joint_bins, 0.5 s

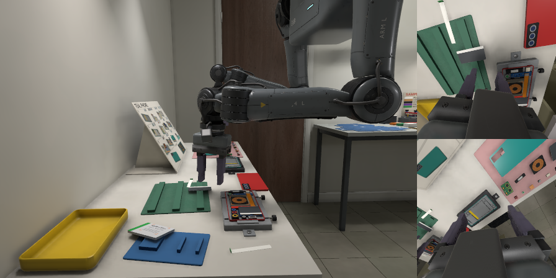R joints -15 7 -6 127 13 -112 25, 330 -251 163, 0 0 -100, -50 -87 0, 94. L joints -7 0 -9 102 -38 -93 -64, 375 137 57, 6 0 -100, -93 36 -6, 44. Torso joints 560. Base. Camera 377 775 273, 0 -99 -17, -100 0 -3

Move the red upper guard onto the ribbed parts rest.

128 128 128 128 128 128 128 255 88 159 158 168 54 168 41 119 128 128 128 128
